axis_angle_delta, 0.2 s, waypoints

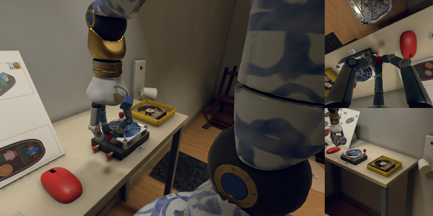R 349 -112 106, 0 -1 -100, 90 44 0, 14, tips 0 -15 146, 13 8 145, -13 7 145. Base. Camera 132 204 342, 25 -89 -38, -94 -31 11

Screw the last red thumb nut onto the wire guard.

position: -0.4 -1.5 0.1; rotation: 0.00 0.00 1.00 29.0; gripper: 0.1; thumb: 0.0 0.8 -0.4; index: -1.1 -0.6 -0.6; middle: 1.2 -0.5 -0.6
base: 0.0 0.0 0.0
